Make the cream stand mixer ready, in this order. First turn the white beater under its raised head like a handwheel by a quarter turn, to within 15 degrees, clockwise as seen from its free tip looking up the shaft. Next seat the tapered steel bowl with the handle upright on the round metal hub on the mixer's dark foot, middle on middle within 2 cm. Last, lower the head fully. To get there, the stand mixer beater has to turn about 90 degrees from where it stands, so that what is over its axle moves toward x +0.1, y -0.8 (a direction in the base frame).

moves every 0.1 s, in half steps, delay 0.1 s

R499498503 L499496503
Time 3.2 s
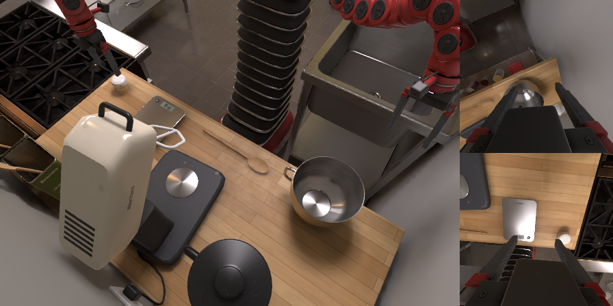C562 R395659417500600500419500558080e435592446 L607655344495595468561478424080e594610408

L494498494497500499500
L485500481493500500500
L470506458488502500500
L451510432481504500500
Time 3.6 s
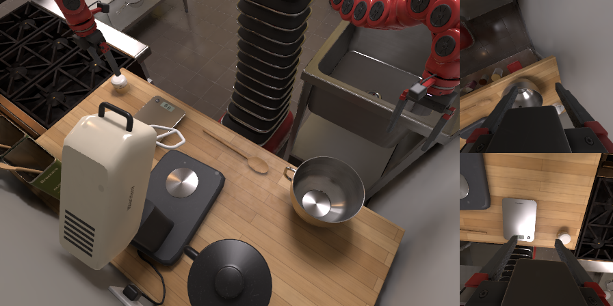C562 R395659417500600500419500558080e435592446 L605655341495594466561476425080e594610407

L436516413475504502500e448542465
L428518404469504501500e429558460
L419520402467502500500e414568460
L417520406466502499500e413568469
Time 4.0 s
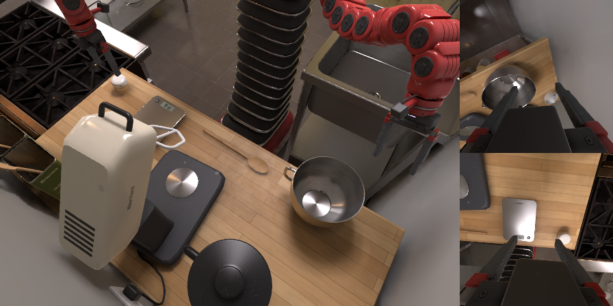C562 R395659417500600500419500558080e435592446 L593659324493587452560465428080e585617401

L411520410465502497500e403574475
L408516417461500495500
L400516424458500494500
L395516435457498492500
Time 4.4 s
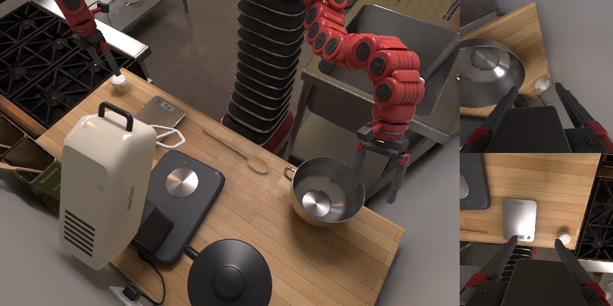C562 R395659417500600500419500558080e435592446 L574663305494573431558447438080e564632396

R501498504 L391514447456498491500
L387510459455498489500
L389506472455498489500
L387506488455498489500
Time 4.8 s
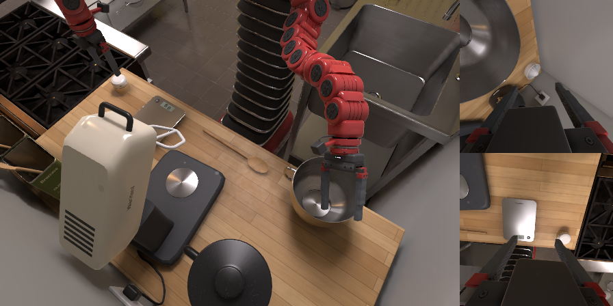C562 R395659417500600500419500558080e435592446 L554666296497552414555429456080e542645401

R501498504 L388504501456498488500
L388502511455498486500
L388500523455498486500
L386498534456500488500
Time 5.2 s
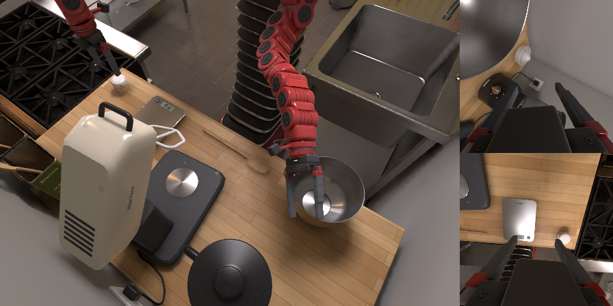C562 R395659417500600500419500558080e436592446 L535667296501530405550417475080e528654408

L388492544455504489500
L389492553456506488500
L396490563456506488500
L398490571456508488500
